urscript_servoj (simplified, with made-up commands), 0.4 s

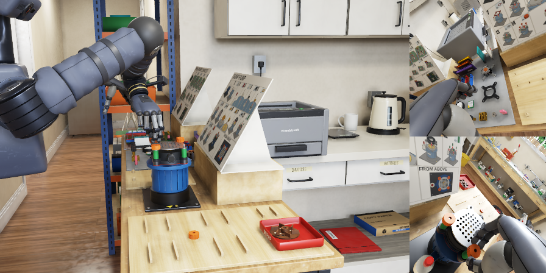R joints 119 -2 -114 90 114 -107 169, 451 -27 194, 0 -4 -100, 0 -100 4, 21, tips 16 28 124, 24 65 125, 6 64 126, -10 43 56, -22 42 51. L joints 66 71 -41 126 70 -91 47, 471 305 240, 0 0 -100, -100 0 0, 96, tips 15 12 123, 21 -106 124, 4 -106 125, -13 -107 122, -28 -104 102. Torso joints 636. Base. Camera -62 -1149 446, 52 83 -20, 85 -53 -1
right: servoj([2.0803, -0.0297, -1.9979, 1.5633, 1.9959, -1.8659, 2.9496])
right: rq_move(198)
right: set_thumb([0.016, 0.028, 0.124])
right: set_index([0.024, 0.065, 0.125])
right: set_middle([0.006, 0.064, 0.126])
right: set_ring([-0.010, 0.043, 0.056])
right: set_little([-0.022, 0.042, 0.051])
left: servoj([1.1447, 1.2401, -0.7193, 2.1977, 1.2234, -1.5866, 0.8157])
left: rq_move(0)
left: set_thumb([0.015, 0.012, 0.123])
left: set_index([0.021, -0.106, 0.124])
left: set_middle([0.004, -0.106, 0.125])
left: set_ring([-0.013, -0.107, 0.122])
left: set_little([-0.028, -0.104, 0.102])
set_torso([0.636])
set_base([0.000, 0.000, 0.0000])

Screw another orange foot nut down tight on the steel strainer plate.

right: servoj([2.1139, 0.1305, -1.9201, 1.9380, 1.5586, -1.6822, 2.4471])
right: rq_move(177)
right: set_thumb([0.016, 0.025, 0.124])
right: set_index([0.024, 0.069, 0.125])
right: set_middle([0.006, 0.069, 0.126])
right: set_ring([-0.010, 0.042, 0.059])
right: set_little([-0.021, 0.040, 0.053])
left: servoj([1.1478, 1.2358, -0.7200, 2.1958, 1.2227, -1.5913, 0.8158])
set_torso([0.635])
